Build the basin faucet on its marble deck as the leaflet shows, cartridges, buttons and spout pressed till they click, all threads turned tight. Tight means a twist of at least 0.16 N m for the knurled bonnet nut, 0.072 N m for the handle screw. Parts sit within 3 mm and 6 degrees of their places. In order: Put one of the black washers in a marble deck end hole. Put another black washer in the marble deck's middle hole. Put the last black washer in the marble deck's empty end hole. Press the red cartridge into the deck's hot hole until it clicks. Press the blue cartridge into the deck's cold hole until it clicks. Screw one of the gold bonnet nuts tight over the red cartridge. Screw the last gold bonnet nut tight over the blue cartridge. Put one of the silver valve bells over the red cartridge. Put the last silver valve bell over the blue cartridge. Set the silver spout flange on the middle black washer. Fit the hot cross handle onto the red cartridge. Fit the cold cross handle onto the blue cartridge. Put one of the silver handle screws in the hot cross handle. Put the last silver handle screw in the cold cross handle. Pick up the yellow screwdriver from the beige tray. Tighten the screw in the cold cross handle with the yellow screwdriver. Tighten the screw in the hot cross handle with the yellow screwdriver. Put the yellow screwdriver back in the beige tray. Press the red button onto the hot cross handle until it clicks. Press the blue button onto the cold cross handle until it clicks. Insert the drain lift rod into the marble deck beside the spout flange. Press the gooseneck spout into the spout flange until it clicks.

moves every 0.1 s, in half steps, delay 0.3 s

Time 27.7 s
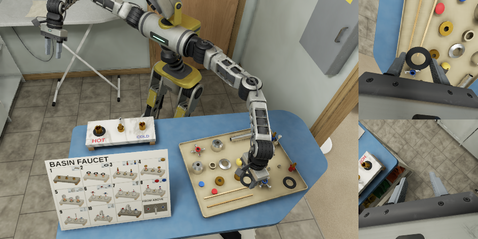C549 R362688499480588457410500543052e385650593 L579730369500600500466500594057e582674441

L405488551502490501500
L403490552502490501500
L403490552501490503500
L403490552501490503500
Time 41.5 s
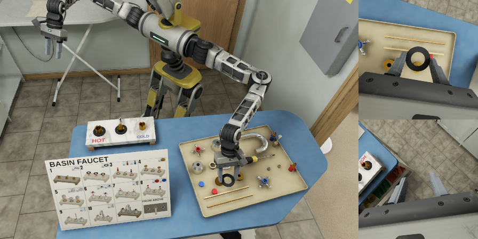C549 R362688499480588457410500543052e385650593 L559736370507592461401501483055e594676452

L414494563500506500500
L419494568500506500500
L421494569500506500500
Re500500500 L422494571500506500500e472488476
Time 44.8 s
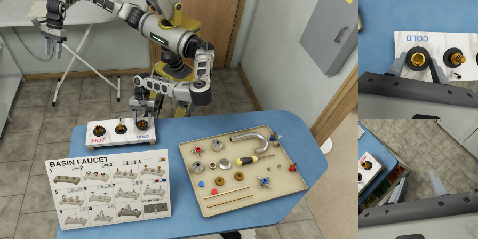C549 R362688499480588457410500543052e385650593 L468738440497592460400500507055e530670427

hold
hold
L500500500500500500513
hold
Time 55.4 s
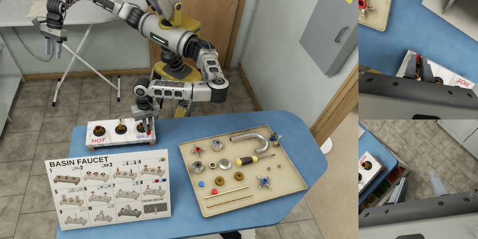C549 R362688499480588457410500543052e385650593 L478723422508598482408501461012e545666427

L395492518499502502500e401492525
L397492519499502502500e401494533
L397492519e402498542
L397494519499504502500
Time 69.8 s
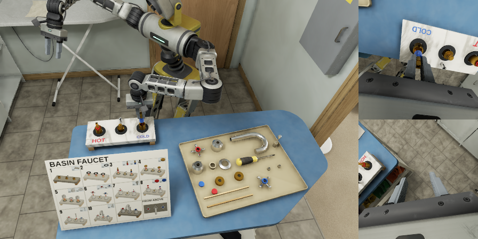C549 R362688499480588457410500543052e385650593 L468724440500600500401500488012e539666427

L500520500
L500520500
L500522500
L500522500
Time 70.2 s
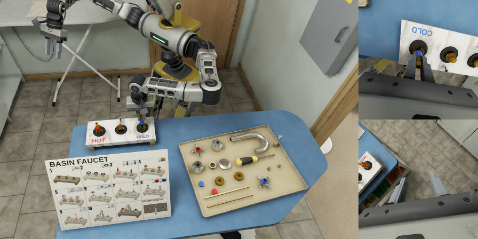C549 R362688499480588457410500543052e385650593 L468728440500600500401500489012e539668426

L500522500e498502499
L500520500
L500522500
L500522500
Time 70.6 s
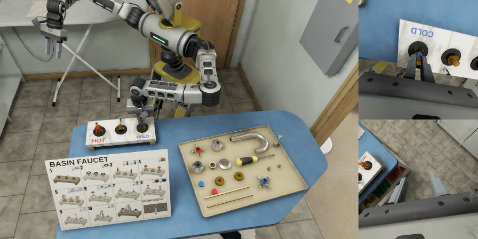C549 R362688499480588457410500543052e385650593 L468732440500600500401500489012e539670426

L500522500
L500524500
hold
hold
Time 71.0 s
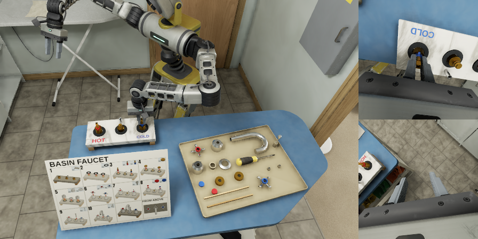C549 R362688499480588457410500543052e385650593 L468735440500600500401500489012e538670426

hold
L501514498
L501508498
L500502500
L500498500
L500496500
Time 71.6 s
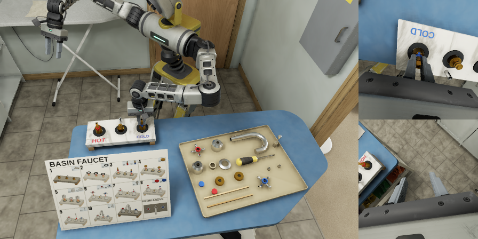C549 R362688499480588457410500543052e385650593 L468736440500600500401500489012e538670426

hold
hold
L500500500
hold
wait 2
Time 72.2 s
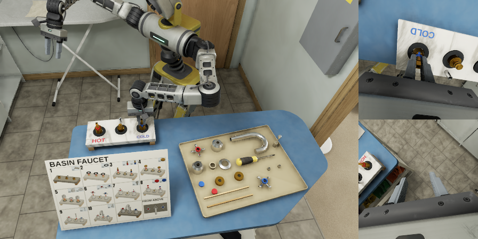C549 R362688499480588457410500543052e385650593 L468735440500600500401500489012e538670426

L500500500500500500515
hold
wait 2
L500490500
L500468500
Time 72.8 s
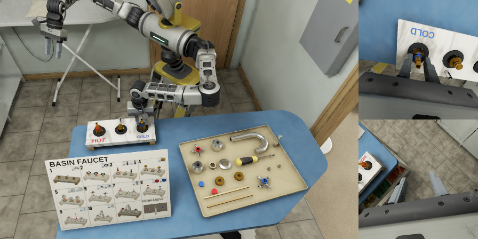C549 R362688499480588457410500543052e385650593 L468735440500600500401500489027e538670426

L506442496
L519424487500502500500
L536430474500504500504
L560468457500508500500
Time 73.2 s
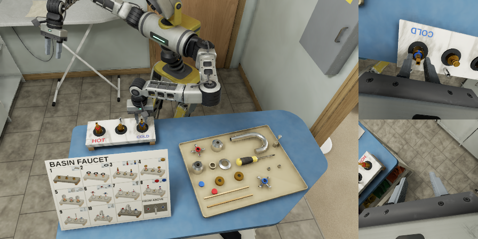C549 R362688499480588457410500543052e385650593 L468731440500600500401500489027e539669426

L579504444500510500500
L586522437501510498500
L586526437501510498505
L585528439500510500500
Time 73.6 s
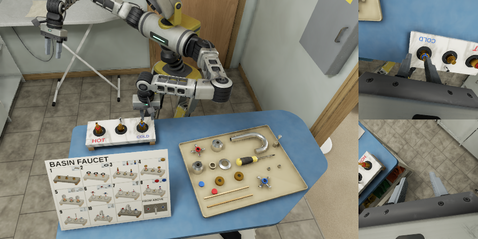C549 R362688499480588457410500543052e385650593 L478720433499600500400499493031e548665427

L585528439500508500500
L585528439500508500500
L583528439498510499505
L583528439499510497500
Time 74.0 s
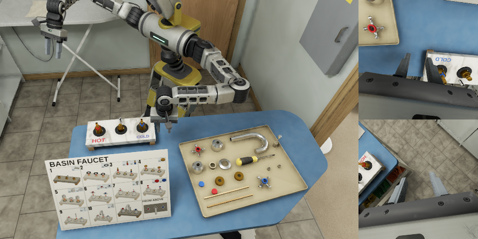C549 R362688499480588457410500543052e385650593 L497726420499600500400499500036e567670432

L584526437501510498500
L586526437500510500500
L585526439498510499505
L585528439498510499500
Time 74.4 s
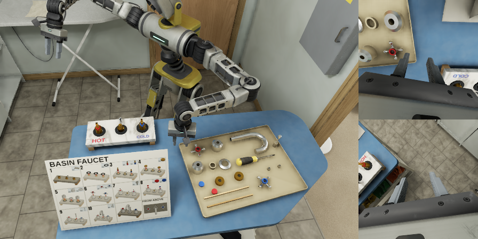C549 R362688499480588457410500543052e385650593 L516732407500600500400500507041e579673439

L583528439500510500500
L583528439500510500500
L582526441498508499504
L580524442498508499500
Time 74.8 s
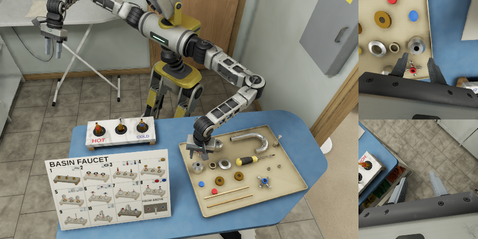C549 R362688499480588457410500543052e385650593 L535738394500600500401500515046e586675444

L569524449498508499500
L547526465500506500500
L525522481501504498500e490498491
L509510492e495496496
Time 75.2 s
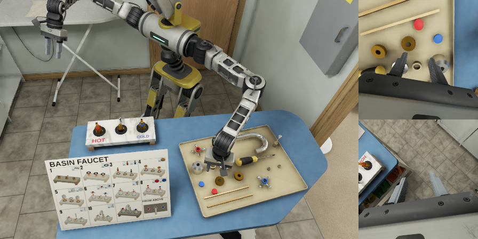C549 R362688499480588457410500543052e385650593 L553743381500600500402500521050e587676444

Le501498498
hold
hold
hold
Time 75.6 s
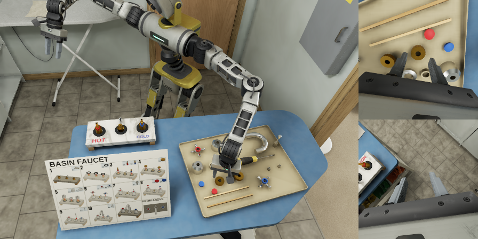C549 R362688499480588457410500543052e385649593 L558747378500600501403500524050e585676443

L500518500
L501534503
L499542502
L500538500
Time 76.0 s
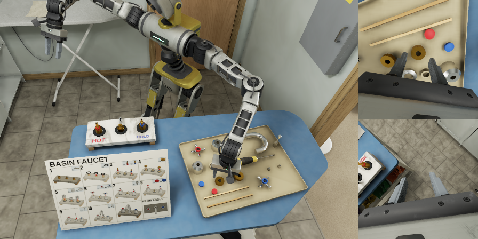C549 R362688499480588457410500543052e385650593 L558747378500600500403500524050e585676443

L500530500
L500520500
hold
L499502502
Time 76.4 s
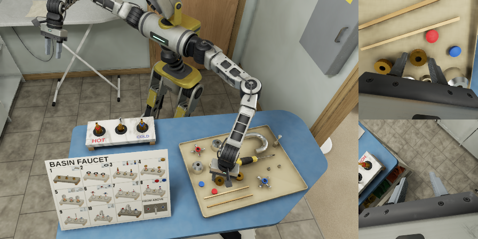C549 R362688499480588457410500543052e385650593 L558756378500600501403500524050e583677441

L499500502499500502484
L500500500
L500500500500500500500
hold
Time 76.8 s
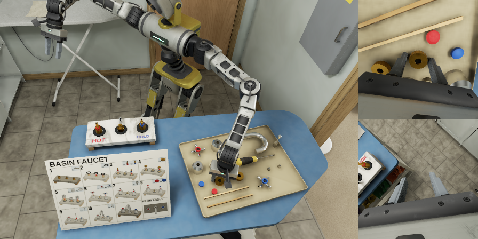C549 R362688499480588457410500543052e385650593 L558757378500600500403500524047e583678441

hold
L500500500500500500490
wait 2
L500478500
L500450500
L495422503
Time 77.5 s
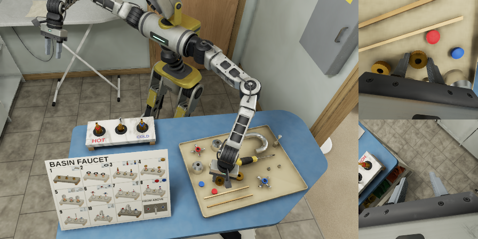C549 R362688499480588457410500543052e385650593 L558757378500600500403500524040e583678441

L485406506
L471404512500502500500
L453410521500506500500
L434426529500506500500
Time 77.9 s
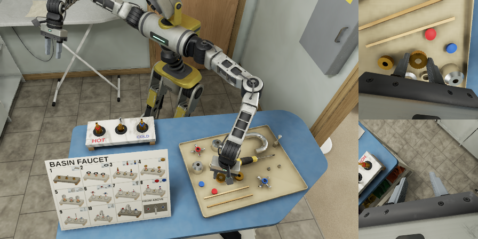C549 R362688499480588457410500543052e385650593 L557748378500600500403500524040e585676443

L422442533500506500500
Re500502500 L410460538502508501500e476484482
L405470540502510501500
L404474542500510500500
